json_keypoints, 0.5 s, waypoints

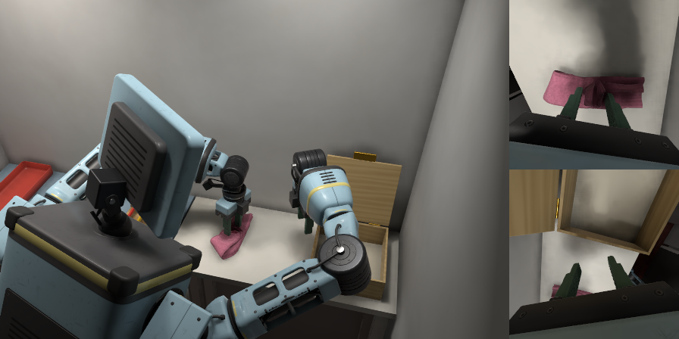R 554 -255 128, 0 -1 -100, -69 -72 1, 50. L 504 -41 34, -9 1 -100, 99 -6 -9, 42. Base. Camera -280 -633 1072, 64 42 -64, 54 -84 -1
{"right": {"points": [554.2, -254.2, 248.2, 577.9, -229.8, 128.0, 529.6, -279.9, 128.4]}, "left": {"points": [514.4, -42.9, 153.3, 534.3, -43.1, 31.0, 472.9, -39.2, 36.6]}, "base": [0.0, 0.0, 0.000]}

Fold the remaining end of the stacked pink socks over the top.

{"right": {"points": [555.0, -234.3, 242.8, 580.0, -211.3, 122.5, 529.0, -258.7, 123.0]}, "left": {"points": [521.5, -12.0, 191.7, 553.1, -15.1, 71.6, 489.1, -8.2, 71.8]}, "base": [-0.1, -0.1, 0.000]}
